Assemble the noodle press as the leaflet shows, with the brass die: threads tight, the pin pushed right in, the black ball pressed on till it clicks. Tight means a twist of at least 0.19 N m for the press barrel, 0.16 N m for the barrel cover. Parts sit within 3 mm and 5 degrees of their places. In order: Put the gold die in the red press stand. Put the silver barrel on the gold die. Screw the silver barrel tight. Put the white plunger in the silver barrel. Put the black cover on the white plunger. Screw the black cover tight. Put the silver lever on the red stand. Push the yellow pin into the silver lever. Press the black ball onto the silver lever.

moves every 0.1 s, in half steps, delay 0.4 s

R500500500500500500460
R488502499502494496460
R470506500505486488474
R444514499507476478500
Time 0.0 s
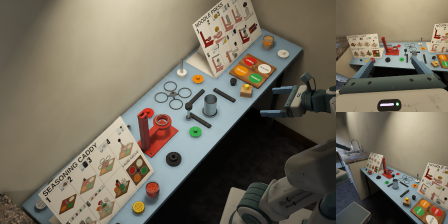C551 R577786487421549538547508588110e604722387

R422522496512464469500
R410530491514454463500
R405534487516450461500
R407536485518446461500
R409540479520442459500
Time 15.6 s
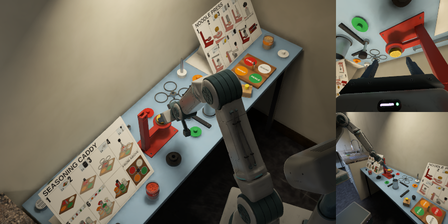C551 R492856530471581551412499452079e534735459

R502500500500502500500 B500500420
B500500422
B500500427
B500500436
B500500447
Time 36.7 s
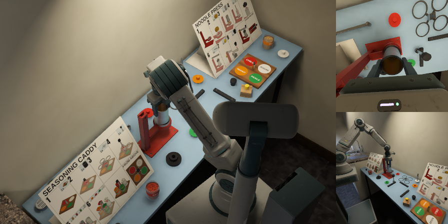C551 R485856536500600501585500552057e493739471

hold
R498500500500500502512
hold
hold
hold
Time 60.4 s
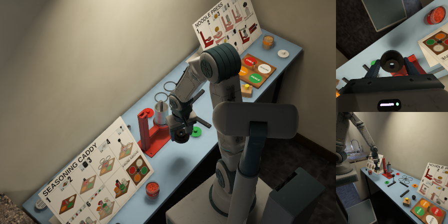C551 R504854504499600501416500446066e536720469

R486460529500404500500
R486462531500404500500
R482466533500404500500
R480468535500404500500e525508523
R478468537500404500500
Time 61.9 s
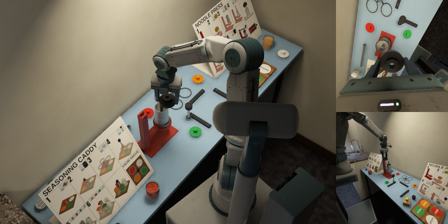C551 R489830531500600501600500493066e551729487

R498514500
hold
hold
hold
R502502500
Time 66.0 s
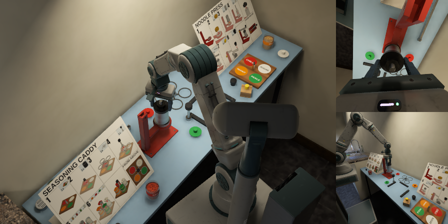C551 R484850536500600501414499551066e515732480

R500502500500620500500
R500502500500620500500
R500502500500620500500
R500502500500620500500
R500502500500620502500
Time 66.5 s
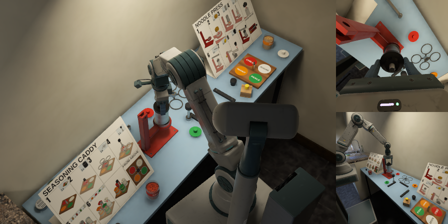C551 R484850536499600501491499600066e508733476

R500502500500614502500e457518480
R500502500500574502500
R500502500500530500500
hold
hold
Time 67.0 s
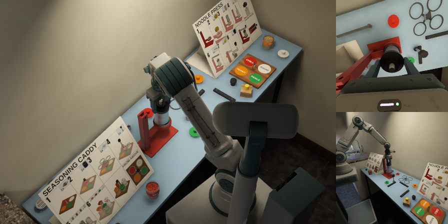C551 R484851537499600501581500558066e498735470

R498502500500500502512
hold
hold
hold
R502500500500492500500
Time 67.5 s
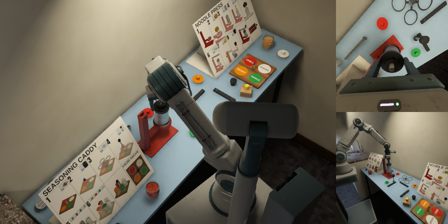C551 R485851536500600502596500528066e494737468

R502500500500452498500
R502500500500410498500
R500498500500386500500
R500498500500380500500
R500500500500380498500
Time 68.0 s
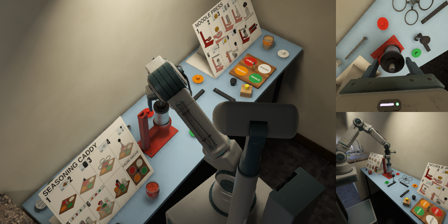C551 R484851536499600502595500532078e495737469

R500500500500380498500
R500500502500380500500
R500498500500380500500
R500500500500380500500
R500500500500380500500
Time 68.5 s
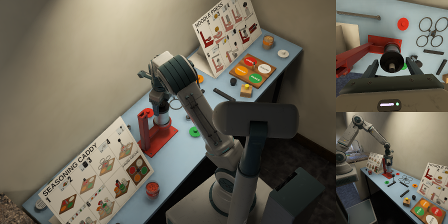C551 R484851536500600501525499597078e504733474

R500500500500380500500
R500500500500380500500
R500500498500380498500
R500500500500380498500
R500500500500380500500
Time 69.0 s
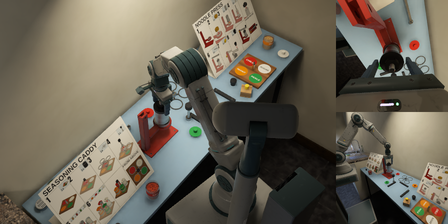C551 R484851537499600501429498570078e513732479

R500500500500380500500
R502500500500380500500
R500500500500380500500
R500500500500380500500
R500500500500380500500
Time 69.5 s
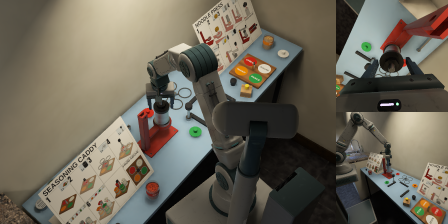C551 R484851537499600501404500473078e520731483

R500500500500380498500
R500500500500380498500
R500500500500380500500
R502500500500380500500e543512526
R502500500500380500500
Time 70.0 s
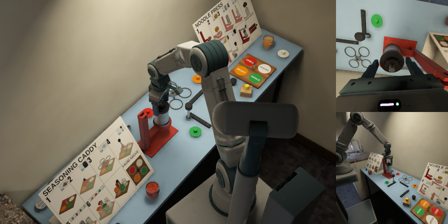C551 R484850537499600501475501403078e528733488

R500500500500380500500
R498500500500380500500
R500500500500380500500
R502500500500380500500
R500500500500388500500
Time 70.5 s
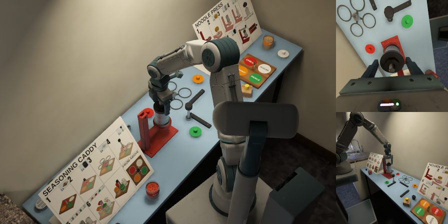C551 R484850537499600502564502423078e536735493

R500500500500426500500
hold
hold
R500500498500500500500
hold
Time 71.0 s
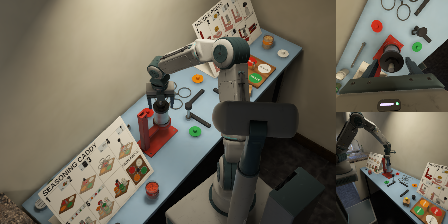C551 R484850537499600502599501515078e545739499

hold
R500500500500500500479
hold
hold
hold
R500500500500526500500
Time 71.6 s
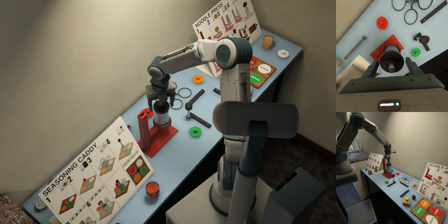C551 R484850537499600502596500529075e546740500

R500500500500570500500
R500500500500606500500
R500500500500618500500
R500500500500620500500
R500500500500620500500
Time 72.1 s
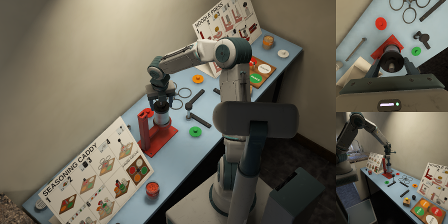C551 R484850537499600502600501509066e544739499

R500500500500620500500
R500500500500620500500
R498500500500620500500
R498500500500620500500
R498500500500620500500
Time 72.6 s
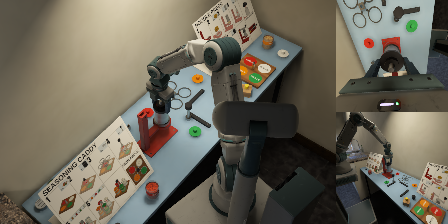C551 R484850537499600501558501419066e535734493

R500500502500622500500
R500500502502620500500
R500500502502620500500
R500500502500620500500
R500500502500620500500
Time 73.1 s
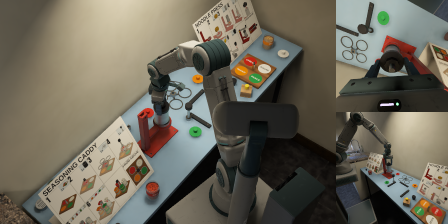C551 R484851537500600501458501409066e526732487

R498500502502620500500
R498500502502620500500e473500483
R500500502502620500500
R500500502500620502500
R500502502500620502500
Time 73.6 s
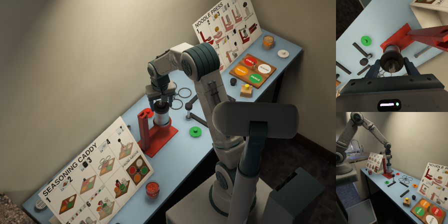C551 R484851537500600501400500491066e518732482

R500502500500620500500
R498502500500620500500
R498502500502620500500
R500502500500620500500
R500502502500620502500
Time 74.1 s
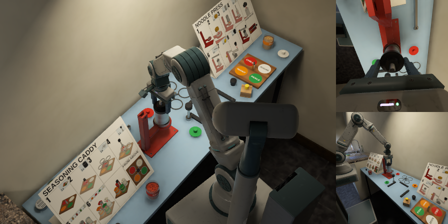C551 R484851536499600501442499581066e510732478

R500502502500620502500
R500502502500620500500
R500502500500620500500
R500502500500620500500
R498502500500596502500
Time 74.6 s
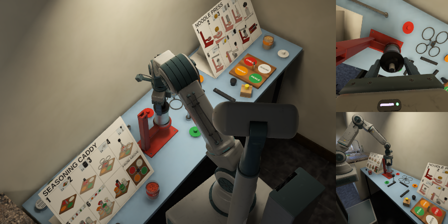C551 R484851536499600501542499591066e501734472

R498500500500552502500
hold
hold
hold
R498500502500498502512
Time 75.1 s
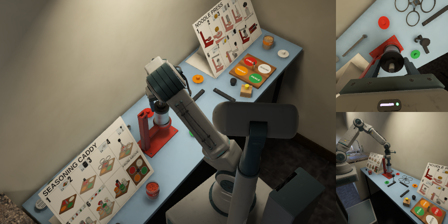C551 R485851536500600502595500530066e494738468

hold
hold
hold
R502500498500476500500
R502500498500430498500
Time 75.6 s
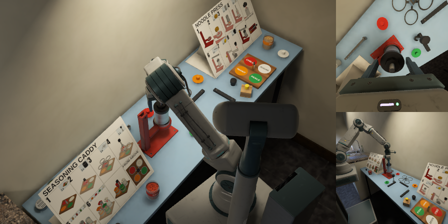C551 R484851537499600502596500528078e493738468

R502500500500394498500
R500500500500382498500
R500500500500380500500
R500500500500380500500
R500500500500380500500
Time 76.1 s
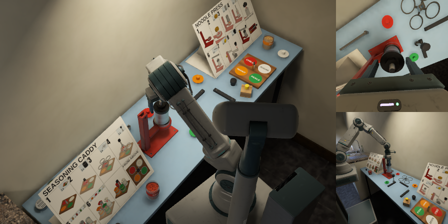C551 R484851536499600502583500556078e495737469

R500500500500380500500
R500500500500380498500
R500500500500380498500
R500498500500380500500
R500498500500380500500
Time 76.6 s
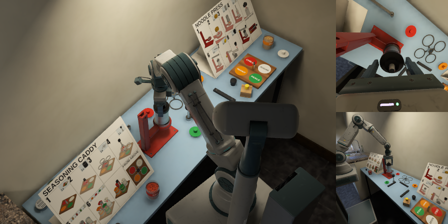C551 R484851537499600501483499599078e506733475

R502500500500380500500
R500502500500380500500
R500500500500380500500
R500500500500380500500
R500500500500380500500
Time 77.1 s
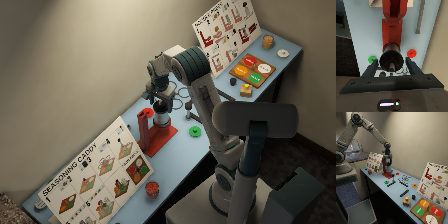C551 R484851537499600502406499535078e514732480

R500500500500380498500
R500500500500380498500
R500500498500380500500
R500500500500380500500
R502500500500380500500
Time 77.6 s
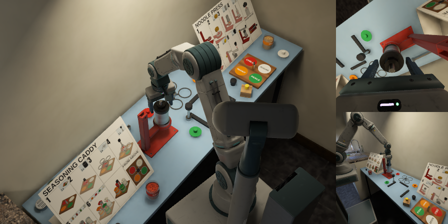C551 R484851537499600501423500436078e522732485

R500500500500380500500
R500500500500380500500
R500500500500380500500
R500500500500380500500
R500500500500380500500
